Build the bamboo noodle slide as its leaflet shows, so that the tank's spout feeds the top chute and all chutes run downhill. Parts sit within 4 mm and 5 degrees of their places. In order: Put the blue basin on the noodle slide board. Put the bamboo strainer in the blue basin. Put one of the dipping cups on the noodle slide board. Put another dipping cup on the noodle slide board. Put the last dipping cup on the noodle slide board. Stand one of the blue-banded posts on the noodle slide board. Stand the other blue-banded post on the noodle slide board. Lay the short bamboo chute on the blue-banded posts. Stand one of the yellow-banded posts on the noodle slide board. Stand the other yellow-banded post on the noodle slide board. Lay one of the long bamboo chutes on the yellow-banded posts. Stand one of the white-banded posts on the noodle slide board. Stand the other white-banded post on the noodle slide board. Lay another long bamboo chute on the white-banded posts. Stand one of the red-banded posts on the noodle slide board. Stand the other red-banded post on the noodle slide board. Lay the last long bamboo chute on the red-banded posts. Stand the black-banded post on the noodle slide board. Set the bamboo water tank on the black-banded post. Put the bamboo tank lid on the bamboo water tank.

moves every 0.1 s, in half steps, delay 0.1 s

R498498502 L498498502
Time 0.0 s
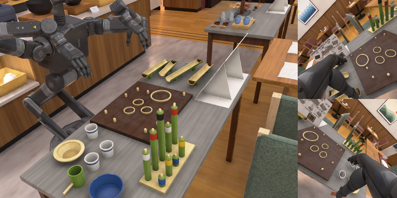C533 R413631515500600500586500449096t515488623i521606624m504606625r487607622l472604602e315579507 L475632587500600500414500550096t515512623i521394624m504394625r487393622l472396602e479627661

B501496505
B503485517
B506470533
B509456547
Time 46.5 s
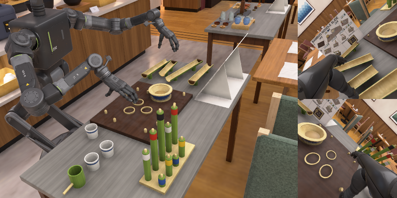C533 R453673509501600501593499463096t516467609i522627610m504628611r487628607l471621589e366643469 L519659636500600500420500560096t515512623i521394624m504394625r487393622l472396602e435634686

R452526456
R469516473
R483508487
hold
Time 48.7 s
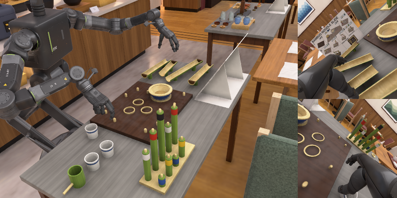C533 R432679492501600500583499445075t515501624i523591625m506591625r490540566l478539560e344636462 L519659636500600500420500560096t515512623i521394624m504394625r487393622l472396602e436634686

R433514451498536502500t500502500i500499500m500499500e451460484
R451520464498526502500e466472490
R472518480500518500500
R488510492500508500500
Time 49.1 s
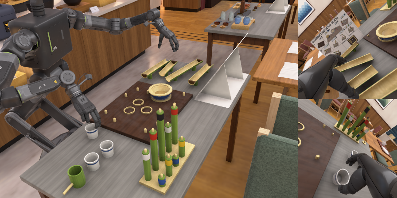C533 R422682485500600499572500431072t515504624i523590625m506591625r490540566l478539560e338630460 L519659636500600500420500560096t515512623i521394624m504394625r487393622l472396602e436634686

hold
R498498500
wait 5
R500498502
hold
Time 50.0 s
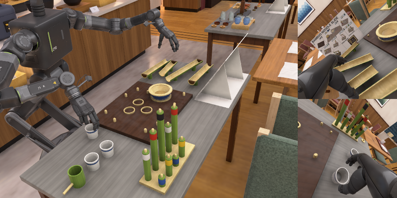C533 R421683484500600500570500429072t515504624i523590625m506591625r490540566l478539560e337630460 L519659636500600500420500560096t515512623i521394624m504394625r487393622l472396602e436634686

hold
hold
R498506502
R500516502
R500528500
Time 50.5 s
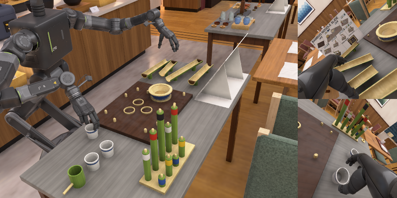C533 R422684485500600500571500429072t515504624i523590625m506591625r490540566l478539560e337631460 L519659636500600500420500560096t515512623i521394624m504394625r487393622l472396602e436634686

R500532498t500503500i500497500m500497500
R498530500t500506500i500495500m500495500
R498520500i500495500m500495500
Rt500505500i500495500m500495500
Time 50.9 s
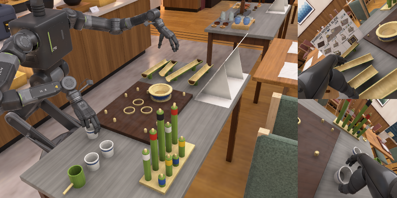C533 R422690485500600500570500429064t515507624i523586625m506587625r490540566l478539560e337634461 L519659636500600500420500560096t515512623i521394624m504394625r487393622l472396602e436634686

R498502500t500505500i500495500m500495500
Rt500505500i500495500m500495500
Rt500504500i500495500m500495500
Rt500504500i500495500m500495500
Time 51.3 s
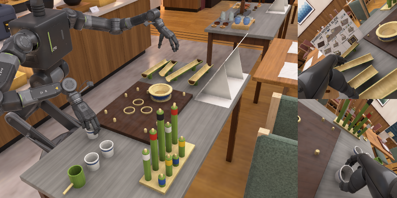C533 R422691485500600500571500429053t515513624i523580625m506581625r490540566l478539560e337634461 L519659636500600500420500560096t515512623i521394624m504394625r487393622l472396602e436634686

Rt500499500i500495500m500499500
Rt500502500i500499500m500499500
R498494500t500507500i500499500m500497499r500500499l501500499
R502474502502498500500t500513499i500497500m500495499r500500497l501500497
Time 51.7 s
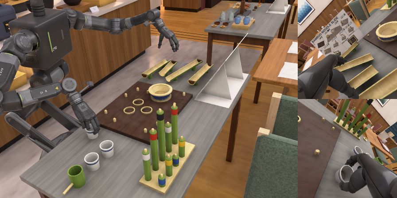C533 R422691485500600500571500429051t515513624i524578625m506579626r490540566l478539559e337634461 L519659636500600500420500560096t515512623i521394624m504394625r487393622l472396602e436634686

R509450507502492500500i500496500
R536430522500482500500t501512498i499493499m500493498r500500497l501500497
R564426540500472500500r500500497l501501497
R593438557500466500500
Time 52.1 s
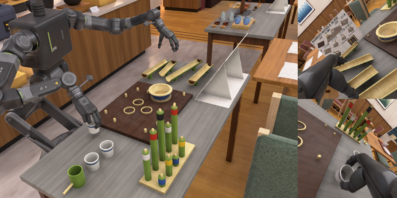C533 R428680488500600500577500437049t515514624i523577625m506578625r490540562l479539556e342634461 L519659636500600500420500560096t515512623i521394624m504394625r487393622l472396602e436634686

R607456565500466500500t501513499r500500497l500500498e609540530
R616472573500464500500m500494499r500501497l500500498e618538538
R620480575500464498500e617528545
R619492575500464500500
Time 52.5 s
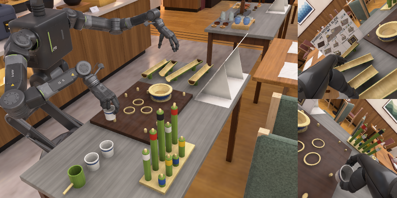C533 R449674501499600500590501456049t515514624i523577625m506578625r490540558l479540553e363641467 L519659636500600500420500560096t515512623i521394624m504394625r487393622l472396602e436634686

R616500573500464498500r500501498l500501499
R614508572500466498500
R609514568500468498500
R598520560500480498500r499501499l500501499
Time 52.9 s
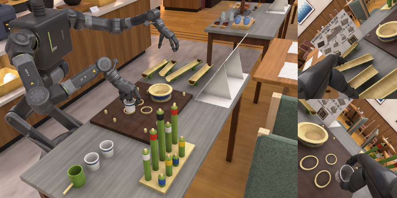C533 R472675515499600500597501478049t515514625i523577625m506578625r490541557l478541552e383643479 L519659636500600500420500560096t515512623i521394624m504394625r487393622l472396602e435634686

R584526550502490498500
R561530538
R541530523
R516520509
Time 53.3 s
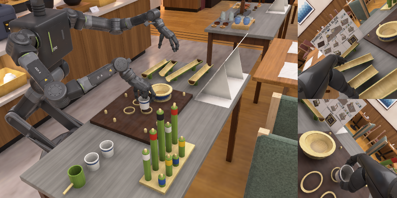C533 R485680523499600500598501482049t515514625i523577625m506578625r490542556l478542551e393645489 L519659636500600500420500560096t515512623i521394624m504394625r487393622l472396602e435634686

R502510502
R498500498
hold
hold
hold
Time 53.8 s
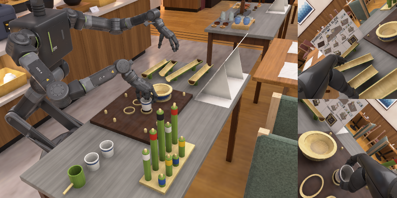C533 R486682524500600500598500482049t515514625i523577625m506578625r490542556l478542551e393645489 L519659636500600500420500560096t515512623i521394624m504394625r487393622l472396602e435634686

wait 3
R497498496
hold
hold
R498496498
hold
hold
R498498498
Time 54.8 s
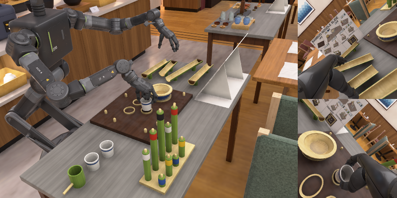C533 R486682523500600500598500482049t515514625i523577625m506578625r490542556l478542551e393645489 L519659636500600500420500560096t515512623i521394624m504394625r487393622l472396602e435634686

R496500501
R494504501
R494508501
R496510499
R498510498
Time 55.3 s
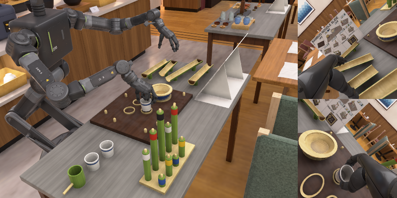C533 R485683523500600500598500482049t515514625i523577625m506578625r490542556l478542551e392646489 L519659636500600500420500560096t515512623i521394624m504394625r487393622l472396602e435634686

R498510498
R498510498
R498508498
hold
